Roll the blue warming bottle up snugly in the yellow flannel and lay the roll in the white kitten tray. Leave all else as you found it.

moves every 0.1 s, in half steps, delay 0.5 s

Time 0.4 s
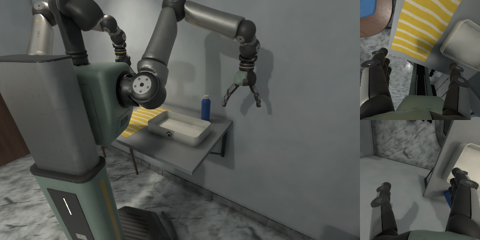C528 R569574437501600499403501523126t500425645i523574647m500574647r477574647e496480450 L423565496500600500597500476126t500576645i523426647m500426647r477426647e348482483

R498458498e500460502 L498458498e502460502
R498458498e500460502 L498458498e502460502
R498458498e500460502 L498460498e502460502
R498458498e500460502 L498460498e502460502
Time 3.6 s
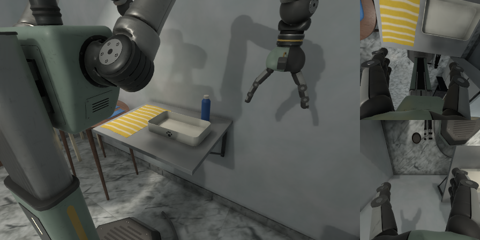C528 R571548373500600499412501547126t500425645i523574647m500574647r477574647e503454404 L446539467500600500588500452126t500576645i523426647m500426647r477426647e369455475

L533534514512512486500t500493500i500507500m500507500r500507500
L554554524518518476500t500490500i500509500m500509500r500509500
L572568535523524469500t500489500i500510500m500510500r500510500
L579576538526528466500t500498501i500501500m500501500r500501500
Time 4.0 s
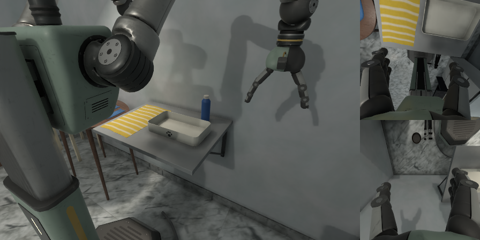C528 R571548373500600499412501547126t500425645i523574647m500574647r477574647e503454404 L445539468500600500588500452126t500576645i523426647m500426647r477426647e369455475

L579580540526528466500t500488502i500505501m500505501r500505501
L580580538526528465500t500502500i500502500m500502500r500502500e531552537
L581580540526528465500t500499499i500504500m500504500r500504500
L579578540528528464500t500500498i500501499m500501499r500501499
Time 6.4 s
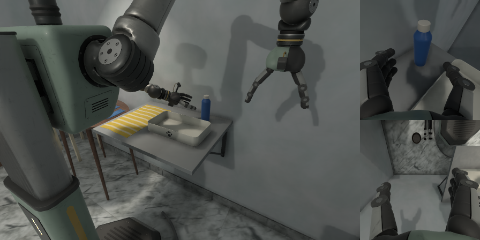C528 R571548373500600499412501547126t500425645i523574647m500574647r477574647e503454404 L518604500590541518519500402100t500559645i523442646m500442646r477442646e397522497

L540516509t500494500i500512500m500512500r500512500
L529512505t500492500i500512500m500512500r500512500
L515506501t500491500i500512500m500512500r500512500
L504500499t500491500i500505500m500499500r500505500
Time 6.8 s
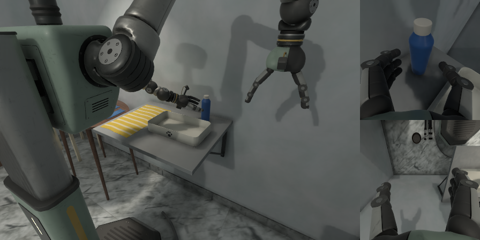C528 R571548373500600499412501547126t500425645i523574647m500574647r477574647e503454404 L531609501590541517518500402080t500550645i523453646m500453646r477453646e405528493

Lt500490500i500505500r500498500
Lt500499500i500501500m500501500r500501500
Lt500493499i500506499m500508499r500507499
Lt500484496i500511497m500513498r500511498
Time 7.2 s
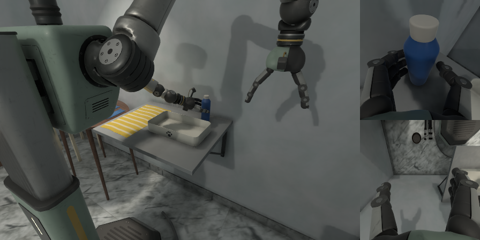C528 R571548373500600499412501547126t500425645i523574647m500574647r477574647e503454404 L539613503590541517519500402061t500544645i523467646m500466646r477467646e413535486

Lt500476494i500515496m500514497r500513497
L496494499m500512497
L491474498t500476494i500515496m500514497r500514497
L489450498
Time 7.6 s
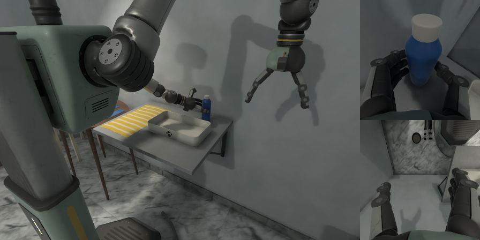C528 R571548373500600499412501547126t500425645i523574647m500574647r477574647e503454404 L540613502590541517519500402053t500539645i523470647m500468646r477470647e413536486

L485424499
L481410496500500498500
L483406495
L485416497
L487436498
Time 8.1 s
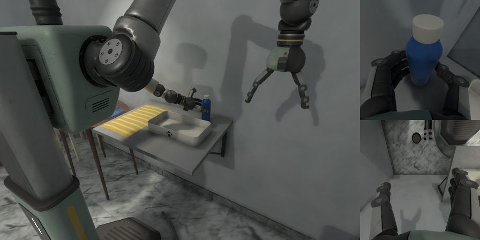C528 R571548373500600499412501547126t500425645i523574647m500574647r477574647e503454404 L539612502590541517519500402050t500537645i523472646m500470646r477471646e413534487

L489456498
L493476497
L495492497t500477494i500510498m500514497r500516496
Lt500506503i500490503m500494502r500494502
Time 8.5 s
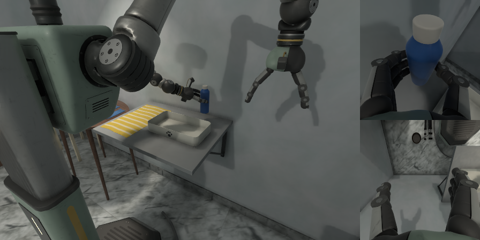C528 R571548373500600499412501547126t500425645i523574647m500574647r477574647e503454404 L536593502590540517519500402049t500538645i523472646m500470646r477472646e406517492

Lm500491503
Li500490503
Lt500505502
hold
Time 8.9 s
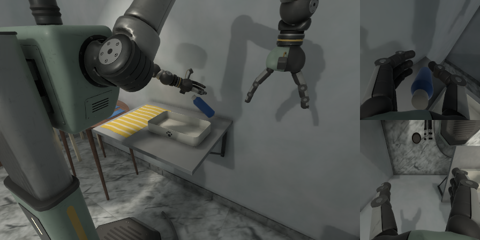C528 R571548373500600499412501547126t500425645i523574647m500574647r477574647e503454404 L534585501590540517519500402020t500519641i523485643m500482644r477482644e404513493

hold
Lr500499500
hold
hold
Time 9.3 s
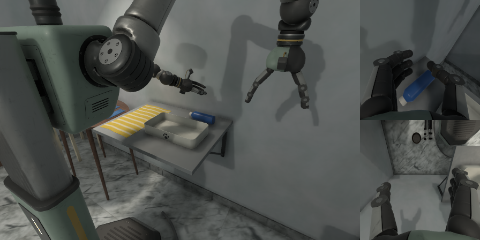C528 R571548373500600499412501547126t500425645i523574647m500574647r477574647e503454404 L534585502590540517519500402034t500526644i523475646m500475646r477475646e404513493

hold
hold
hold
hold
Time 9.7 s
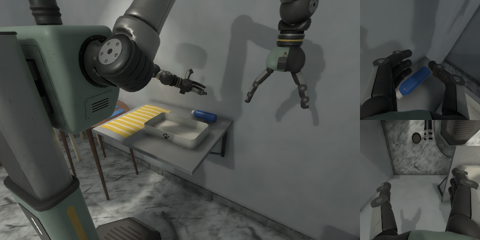C528 R571548373500600499412501547126t500425645i523574647m500574647r477574647e503454404 L534585501590540517519500402036t500527645i523474647m500474647r477475646e404513493

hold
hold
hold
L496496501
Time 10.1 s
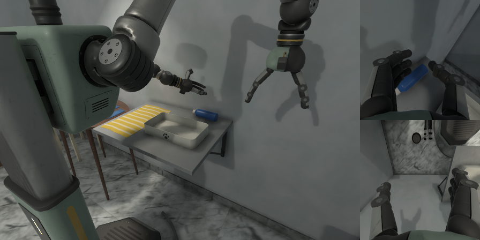C528 R571548373500600499412501547126t500425645i523574647m500574647r477574647e503454404 L534585501590540517519500402036t500527645i523474647m500474647r477474646e404513493

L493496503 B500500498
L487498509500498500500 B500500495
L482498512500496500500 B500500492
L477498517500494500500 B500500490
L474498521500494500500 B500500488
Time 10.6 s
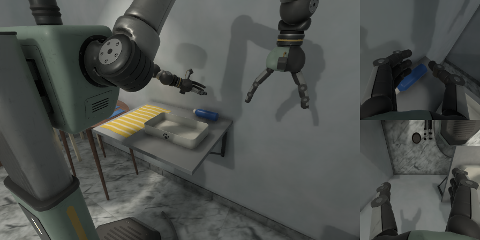C528 R571548373500600499412501547126t500425645i523574647m500574647r477574647e503454404 L534585501590540517519500402036t500527645i523474647m500474647r477474646e404513493

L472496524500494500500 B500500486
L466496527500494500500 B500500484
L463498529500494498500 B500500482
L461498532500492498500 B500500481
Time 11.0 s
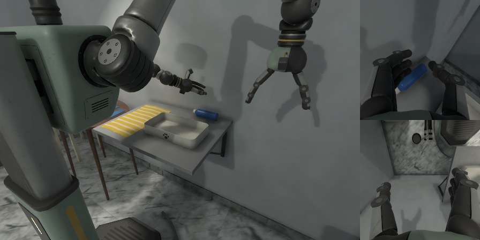C528 R571548370500600499413501549126t500425645i523574647m500574647r477574647e504454402 L534585502590541517519500402036t500527645i523474647m500474647r477474646e404512494

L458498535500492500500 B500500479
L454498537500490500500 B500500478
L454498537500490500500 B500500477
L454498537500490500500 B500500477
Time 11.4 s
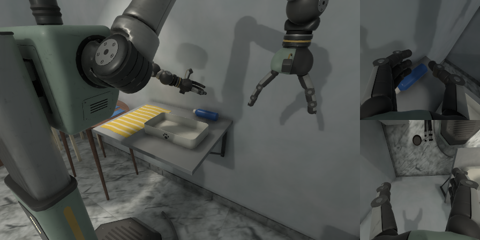C528 R571548363500600499415501552126t500425645i523574647m500574647r477574647e505454398 L534585502590541517519500402036t500527645i523474647m500474647r477474646e405511497

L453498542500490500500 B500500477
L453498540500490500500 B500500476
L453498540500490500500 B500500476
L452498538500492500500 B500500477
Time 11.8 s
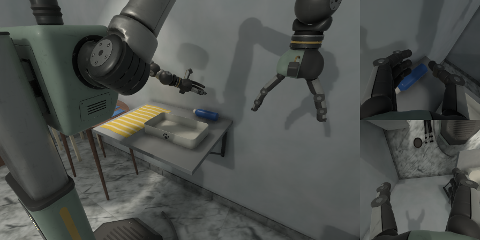C528 R570548353500600499418501558126t500425645i523574647m500574647r477574647e507454391 L534585502590540517519499402036t500527645i523474647m500474647r477474646e406510500

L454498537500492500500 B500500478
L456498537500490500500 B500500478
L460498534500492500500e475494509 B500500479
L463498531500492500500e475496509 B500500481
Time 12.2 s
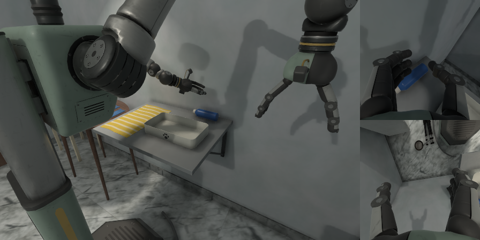C528 R568548343500600499422501563126t500425645i523574647m500574647r477574647e508454386 L533585502590540518520500402036t500527645i523474647m500474647r477474646e407509503

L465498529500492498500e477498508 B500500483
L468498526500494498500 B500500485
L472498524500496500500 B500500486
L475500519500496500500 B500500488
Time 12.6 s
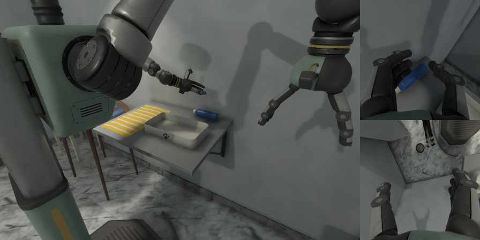C528 R565548330500600499427501568126t500425645i523574647m500574647r477574647e508454377 L533585502590541518519500402036t500527645i523474647m500474647r477474646e408507507

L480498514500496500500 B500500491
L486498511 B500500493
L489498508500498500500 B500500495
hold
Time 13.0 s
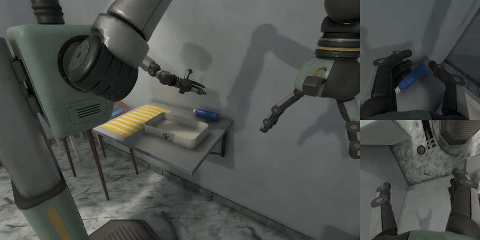C528 R563548322500600499431501572126t500425645i523574647m500574647r477574647e508453372 L533585503590540518519500402036t500527645i523474647m500474647r477474646e410506509

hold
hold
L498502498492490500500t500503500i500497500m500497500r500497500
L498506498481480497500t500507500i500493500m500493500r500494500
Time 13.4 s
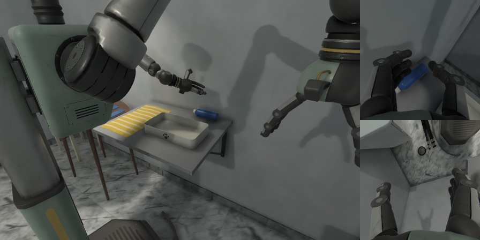C528 R561548318500600499433501574126t500425645i523574647m500574647r477574647e508453370 L533585502590540517519500402036t500527645i523474647m500474647r477474646e410506509

L498508498473470497500t500510500i500490500m500490500r500491500
L498512498467460498500t500511500i500489500m500489500r500489500
L500512498463456497500t500512500i500489500m500489500r500488500
L500514498461456497500t500513500i500488500m500488500r500488500
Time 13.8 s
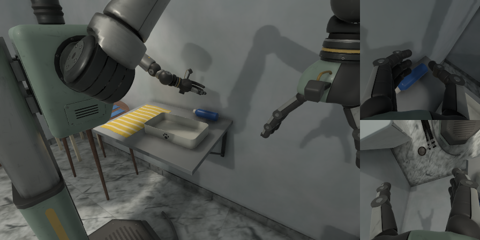C528 R561548318500600499433501574126t500425645i523574647m500574647r477574647e508453370 L533585503590541518520499402036t500528645i523474647m500474647r477474646e410506510

L498512500463456497500r500491500
L498510500463456497500
L500512498463458497500
L500512498461456497500
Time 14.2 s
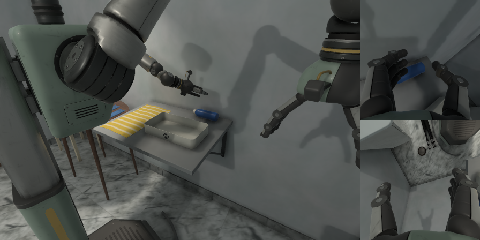C528 R561548318500600499433501574126t500425645i523574647m500574647r477574647e508453370 L533588502583546532546475415059t500539645i523462647m500462647r477462647e412512509

L500512500461456497500
L500512500463456497500
L498512500463456497500
L498510500463456497500
